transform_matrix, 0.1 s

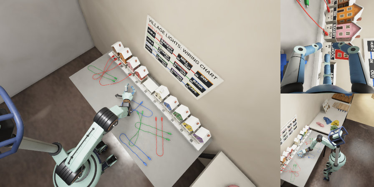R 623 253 98, 69 67 -28, 60 -31 74, 34, tips 0 -25 147, 21 12 146, -22 13 146. Base. Camera 322 -143 1247, 27 23 -93, 74 -67 5
matrix: -0.406 0.596 0.693 0.623 0.679 -0.310 0.665 0.253 0.611 0.741 -0.279 0.098; gripper: 0.034; thumb: 0.000 -0.025 0.147; index: 0.021 0.012 0.146; middle: -0.022 0.013 0.146
base: 0.000 0.000 0.000

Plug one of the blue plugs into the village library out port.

matrix: -0.455 0.690 0.563 0.615 0.628 -0.200 0.752 0.238 0.632 0.696 -0.342 0.094; thumb: 0.000 -0.025 0.146; index: 0.021 0.013 0.146
